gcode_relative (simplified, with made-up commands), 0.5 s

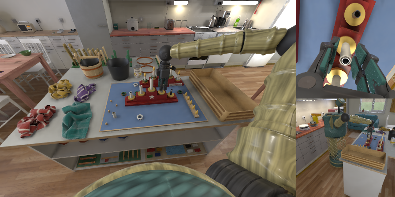R 669 -336 141, 0 0 -100, -97 23 0, 35. Base. Head -20 43. Camera 128 -30 592, 69 -25 -68, -34 -94 0

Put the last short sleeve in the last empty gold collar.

G91 G1 X-1.0 Y6.1 Z49.8
